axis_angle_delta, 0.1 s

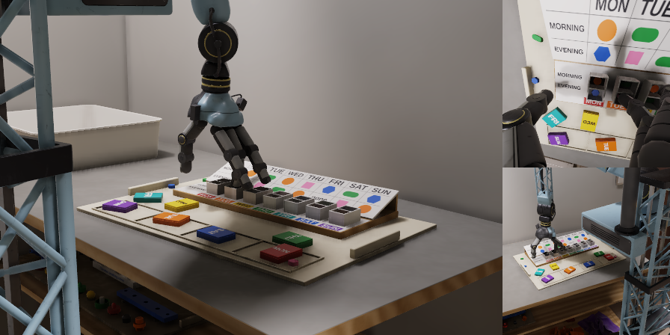R 597 191 866, 1 10 -99, -3 -99 -10, 120, tips 0 -73 176, 30 124 157, 0 70 178, -30 125 157. Camera -505 -773 1199, 77 60 -22, 61 -79 0

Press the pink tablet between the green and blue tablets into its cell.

position: -0.1 -0.1 1.4; rotation: -0.01 0.00 -1.00 1.5; gripper: 11.9; thumb: 0.0 0.0 -0.1; index: 0.0 0.0 0.0; middle: 0.0 0.0 0.0; ring: 0.0 -0.1 0.0
